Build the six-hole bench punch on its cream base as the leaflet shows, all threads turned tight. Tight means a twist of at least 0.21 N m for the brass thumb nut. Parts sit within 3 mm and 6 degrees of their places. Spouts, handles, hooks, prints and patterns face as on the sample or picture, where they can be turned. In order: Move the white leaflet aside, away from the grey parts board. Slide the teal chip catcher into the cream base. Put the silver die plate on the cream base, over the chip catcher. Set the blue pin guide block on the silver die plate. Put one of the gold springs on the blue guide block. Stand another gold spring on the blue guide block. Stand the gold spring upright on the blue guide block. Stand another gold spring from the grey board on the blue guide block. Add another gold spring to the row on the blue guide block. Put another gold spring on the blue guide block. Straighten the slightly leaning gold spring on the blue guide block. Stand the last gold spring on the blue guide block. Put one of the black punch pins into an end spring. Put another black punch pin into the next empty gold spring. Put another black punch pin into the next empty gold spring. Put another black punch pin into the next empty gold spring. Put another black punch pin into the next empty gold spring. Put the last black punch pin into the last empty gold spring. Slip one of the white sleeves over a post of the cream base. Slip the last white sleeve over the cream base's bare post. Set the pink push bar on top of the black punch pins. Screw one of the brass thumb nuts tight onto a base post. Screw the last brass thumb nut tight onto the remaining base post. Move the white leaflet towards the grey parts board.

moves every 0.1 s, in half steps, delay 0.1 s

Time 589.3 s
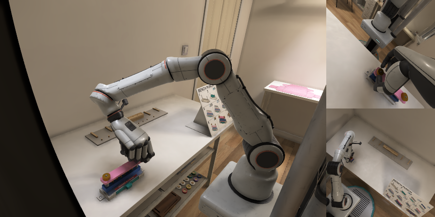C524 R479631408500600499591500459019t524538655i524595657m509562605r486558593l469556583e541528402

R506498499500426500500l501499501
R503498500501414498500l501499501
R503498500503406500500
R506498499503404500500
R504498501502402501500
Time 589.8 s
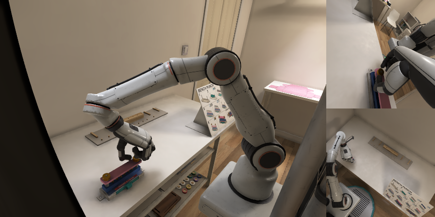C524 R479631409500600499597501525019t524538655i524595657m509562605r486557594l470555585e544526394

R504498501502402501500
R504498501502406501500
R504496501503404502500
R502496501503404502500
R502496501502404501500
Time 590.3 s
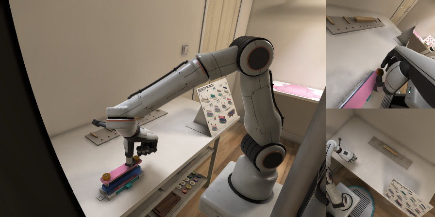C524 R480631409500600499531501595019t524538655i524595657m509562605r486557594l470555585e561516388

R502498501502404501500
R503498502500402503500
R503498502499410504500
R503498500499420504500
R503498500500432503500
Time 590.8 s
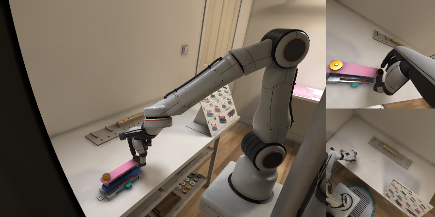C524 R479631410501600499448501585019t524538655i524595657m509562605r486557594l470555585e585510391

R502496501500450503500
R502496501499470504500
hold
R502498501499498502500
hold
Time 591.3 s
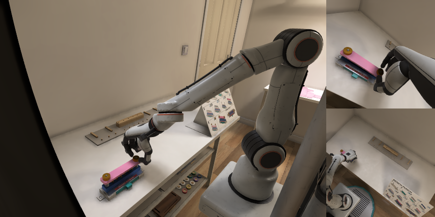C524 R479631409499600500423500563019t524538655i524595657m509562605r486557594l470555585e594509392

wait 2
Rt501505500i501495500
hold
Ri501494500
Rt500502500i500494500
Rt499497500i500494500
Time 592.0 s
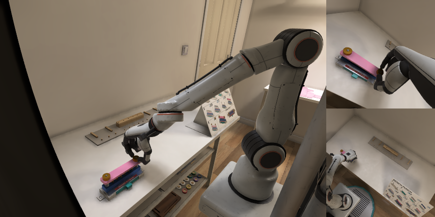C524 R479631409499600500423500564013t525542655i525591657m509562605r486557594l470555585e594509392

Rt500499499i500498499
Rt500504497i501494496m500500497r500501497l500501497
Rt501509496i502491494m500500495r500500496l501501496
Rt501509497i502490495r500500496
Rt501510497i502489496m500500495r500500496l501501496
R503500500500508500500m500500496r500500496
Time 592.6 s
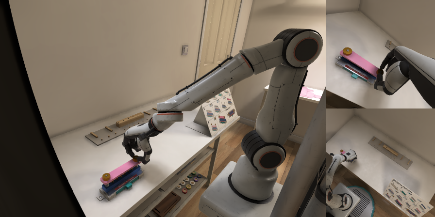C524 R479631410499600499423500564009t524544653i525587656m509562601r486557590l470556581e594509392

R503500500500522500500m500500496r500501496l501501497
R503500500501538498500m500500496r500501496l500501497
R504502498501556498500m500500496r500501496l500501497
R504502498500568500500m500500496r500501496l500501497
R504502498500572500500m500500496r500501497l500501497
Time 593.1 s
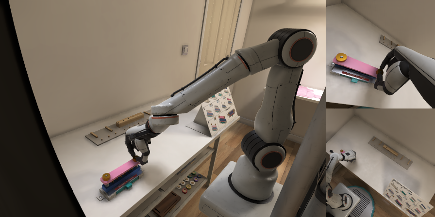C524 R479631409499600500443500582009t524544654i525587657m509562594r486558584l470558576e589510392

R504502498500572497500
R503502500500574497500m500502498r499502498l500501498
R503502500500574497500
R502502497498572499500
R501502498498574499500m500500499r500502499
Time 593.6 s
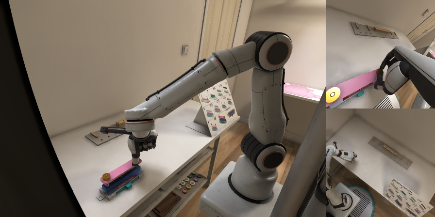C524 R479631409499600500500500600010t525544654i525586657m509563590r486559580l469560573e570513389

R501502498500572497500
R501502498500574497500
R501502498498574499500
R501502498498574499500
R500502500498574499500
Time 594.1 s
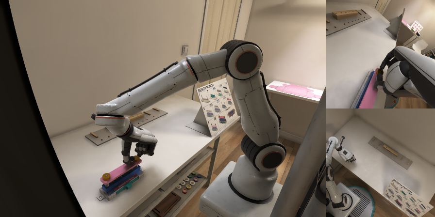C524 R480631409499600500569500572010t524544654i525587657m509564589r486561579l469560572e553520389

R500502500500574500500
R500502500500572500500
R500502500497574500500
R500502500497574500500
R500502500497574500500
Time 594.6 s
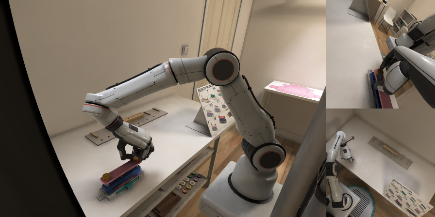C524 R479631408500600501599500512010t524544654i525587657m509564589r486561579l469560572e542527395

R502502501497568500500
R500502503499562502500
R500502503499548502500
R502502501499530502500
hold
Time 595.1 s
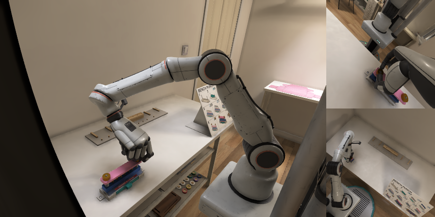C524 R479631408500600501589500454010t524544654i525587657m509564589r486561579l469560572e541528402

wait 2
Rt501505499i501494498
Rt499500500i500499500
Rt500499500i500501500
Rt500498500i500502500
Rt500498500i500502500
Rt500497500i500503500
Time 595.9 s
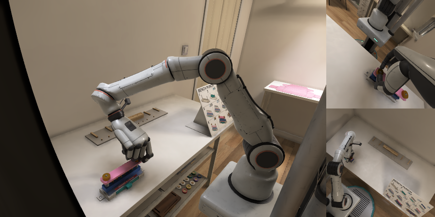C524 R479631408500600500586500449012t524543654i525588657m509564589r486561579l469560572e542528403

Rt500494501i499507499m500499506r500497504l501498504
Rt500496501m500499508r500496505l500498504
Rt500499501i499503500m500499508r500497509l501497508
Rm500500509r500499505l500499505
Rm500500508r500500504l500500505
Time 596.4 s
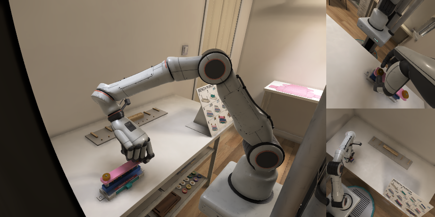C524 R479631408500600500586500449020t524538655i524595656m509563596r486557585l469557577e542528403

Rm500499507r500500503l500500502
R502498501500492500500l501500502
R503498500500478500500r500500503l501500502
R503498500500460500500r500500503l501500502
R503498500500442500500r500500503l500499502
